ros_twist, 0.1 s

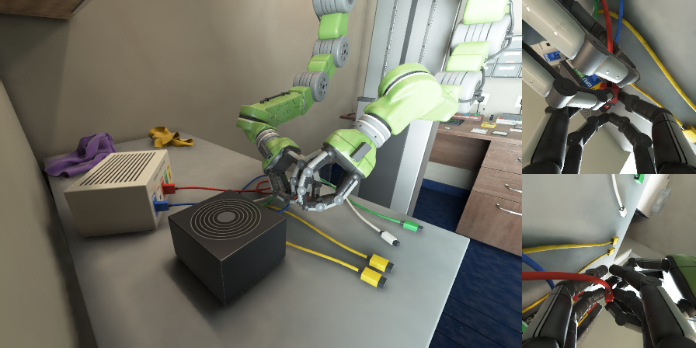R 559 75 86, 22 87 -44, -35 50 80, 0, tips 18 -8 146, 18 8 147, -18 11 143, -18 -12 144. L 595 99 101, 62 -34 -71, -38 66 -65, 20, tips 19 17 146, 18 -18 146, -18 -5 147, -18 5 147. Base. Camera 913 319 325, -62 -66 -41, -72 69 -2

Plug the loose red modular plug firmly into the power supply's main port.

right_twist: {linear: {x: 0.000, y: 0.000, z: 0.000}, angular: {x: 0.00, y: 0.00, z: 0.00}}
right_gripper: {position: 0.000}
right_thumb: {thumb_x: 0.000, thumb_y: 0.000, thumb_z: 0.000}
right_index: {index_x: 0.000, index_y: 0.000, index_z: 0.000}
right_middle: {middle_x: 0.000, middle_y: 0.000, middle_z: 0.000}
right_ring: {ring_x: 0.000, ring_y: 0.000, ring_z: 0.000}
left_twist: {linear: {x: 0.000, y: 0.000, z: 0.000}, angular: {x: 0.00, y: 0.00, z: 0.00}}
left_gripper: {position: 0.021}
left_thumb: {thumb_x: 0.000, thumb_y: 0.000, thumb_z: 0.000}
left_index: {index_x: 0.000, index_y: -0.010, index_z: -0.002}
left_middle: {middle_x: 0.000, middle_y: -0.009, middle_z: -0.002}
left_ring: {ring_x: 0.000, ring_y: 0.010, ring_z: -0.002}
cmd_vel: {linear: {x: 0.000, y: 0.000}, angular: {z: 0.00}}
